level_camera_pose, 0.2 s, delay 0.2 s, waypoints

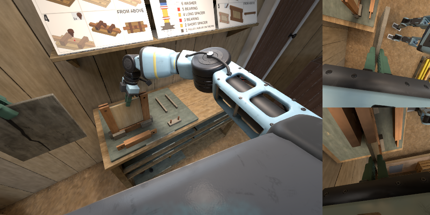R -174 416 448, -29 95 -16, 49 0 -87, 7. L -331 187 177, 21 97 12, 49 0 -87, 8. Base. Head -20 45. Camera 659, 0 71 71, 100 0 0
R457604362471595484549500413007 L417547294521597512549500413008 B500500500 E500500

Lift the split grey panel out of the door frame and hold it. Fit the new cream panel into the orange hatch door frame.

R457608362470594485549501413000 L417547294521597513550500414000 E501500
